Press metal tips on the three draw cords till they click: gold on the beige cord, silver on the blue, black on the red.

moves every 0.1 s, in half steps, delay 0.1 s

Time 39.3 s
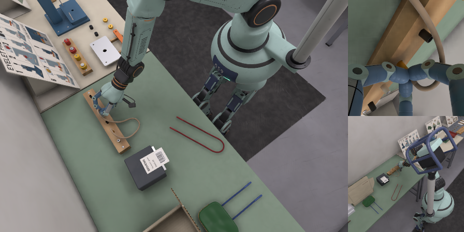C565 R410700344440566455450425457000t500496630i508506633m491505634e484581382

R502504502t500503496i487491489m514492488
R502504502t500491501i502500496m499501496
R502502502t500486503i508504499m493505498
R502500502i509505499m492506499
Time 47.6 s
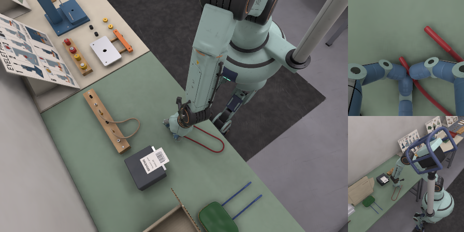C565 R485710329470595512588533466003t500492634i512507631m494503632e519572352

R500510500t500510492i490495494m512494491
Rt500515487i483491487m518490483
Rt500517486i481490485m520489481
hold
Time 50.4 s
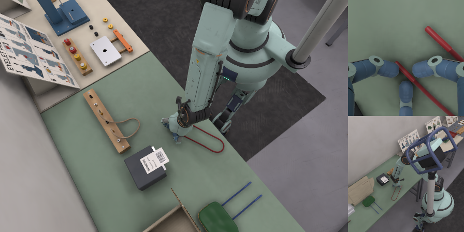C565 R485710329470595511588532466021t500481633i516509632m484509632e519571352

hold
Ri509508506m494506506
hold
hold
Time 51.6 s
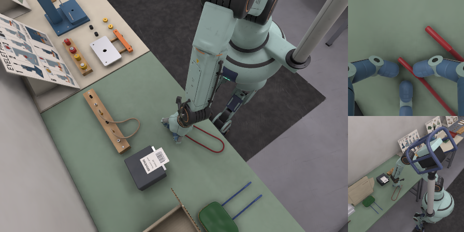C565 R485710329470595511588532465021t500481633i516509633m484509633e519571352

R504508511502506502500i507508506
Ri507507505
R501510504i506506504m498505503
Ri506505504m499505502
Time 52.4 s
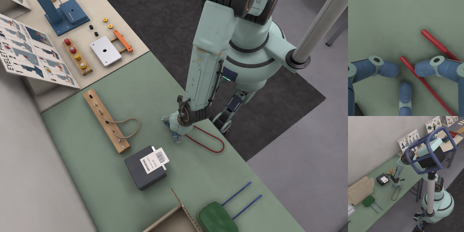C565 R486709330470595513587532463025t500481633i517511634m480510635e519570353

Rm503503500
Ri504502502
Rm502503501
Ri504502503m502502501
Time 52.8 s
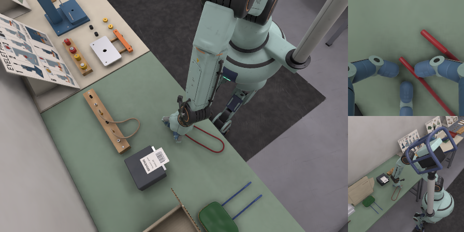C565 R486710330470595513587532463023t500481633i517511633m483510634e519571353

Rm502502500
Ri504501503
Ri504501503
Ri504501503m500501501
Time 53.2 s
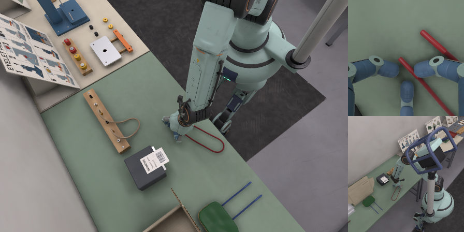C565 R486710330470595513587532463022t500481633i516510633m485511633e519571353

hold
Ri504501503
Ri503501503
Rm499500501
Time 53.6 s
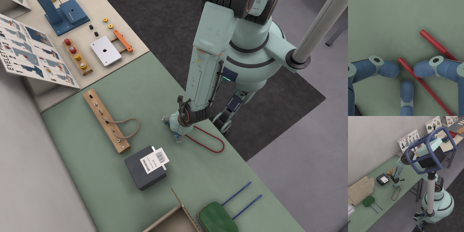C565 R486710330470595513587532463021t500482633i516510633m485510633e519571353

Ri503500503
hold
hold
hold
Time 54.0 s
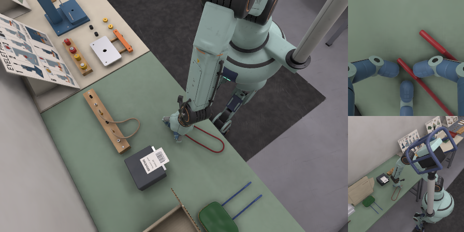C565 R486710330470595513587532463021t500482633i516509633m485510633e519571353

hold
R502488500i503501502m498500500
R504474499
R513472495i500500499m499499500
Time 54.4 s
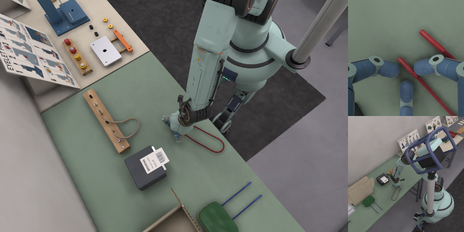C565 R486708330470595513587533463023t500482633i518510635m484510633e519570353

R521476492500498502500i498499498m501499500
R521484492
R515490493i498500499
R507496496
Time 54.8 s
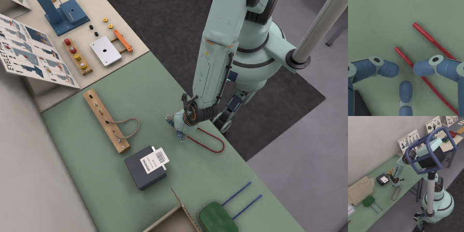C565 R490703328469594513587534464022t500482633i517509633m484509633e523566355

hold
hold
R500502500
R493510506500504500500
R484518510500510500500
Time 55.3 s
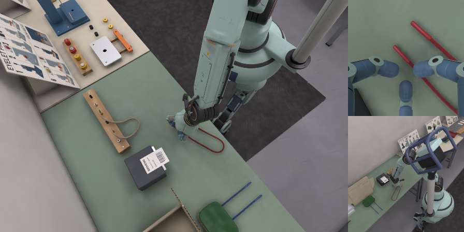C565 R491703328469594513587533464021t500482633i516510633m484509633e524566355

R480520512500512498500
R482518514500512498500
R489516508500508500500
R496512503
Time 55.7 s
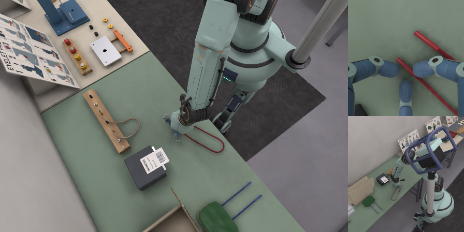C565 R487707331471595516584533457021t500482633i516510633m484509633e520569354

R500508500
R500508500
R500510500
R500510500
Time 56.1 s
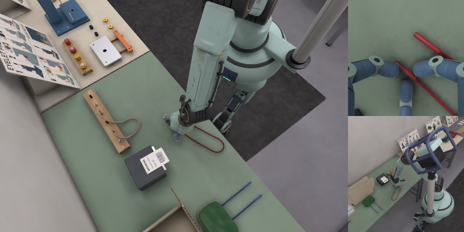C565 R487710331471594516583533456021t500482633i516510633m484509633e519571353

R500510500
hold
Rm499502501
hold
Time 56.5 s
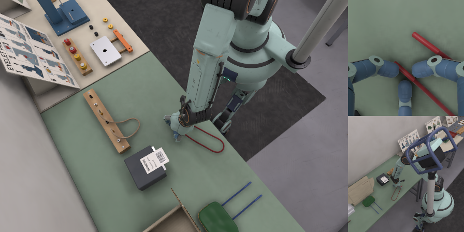C565 R487710331471595516584533456019t500482633i516508631m485507631e519571352

R498508500i500502502m499503502
Ri500503502
Ri501503503m499504503
hold
Ri501504503m499505503
Ri501504504
Rt500505500i497501503m503501503
Ri497499502m503500502
Rt500505500i496499501m504499501
Rt500504500i496499501m504499501
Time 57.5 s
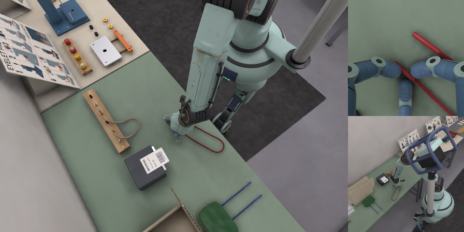C565 R487710331471595516584532456014t500485633i513507632m487507632e519571352

Rt500504501i496499501m504499501
Rt500498501i496499501m504498501
Ri498500501m502499501
Rt500504497i493496495m507497495
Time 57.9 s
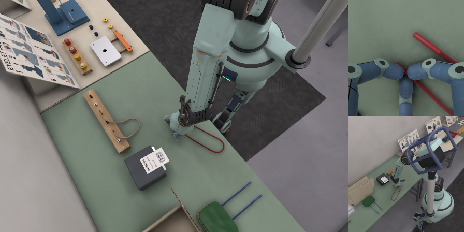C565 R487710331471594516583533456007t500487632i510505633m491505633e519571352

Rt500511493i486494488m514494488
Rt500516489i481491482m519491482
Rt500511493
Rt500508495
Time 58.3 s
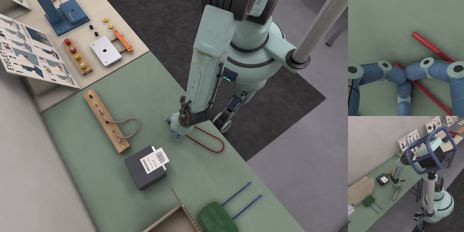C565 R487711331471594516583533456002t500492628i509502631m491502631e519572352

Ri481492484
hold
hold
R500496500
R500490500
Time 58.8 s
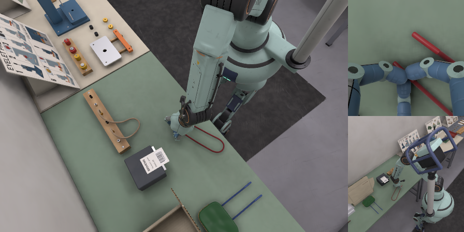C565 R487711331471594516583533456002t500493628i509503631m491502631e519572352

R498484500
R498478500496504501500
R490472502489512498500
R478468505483520497500
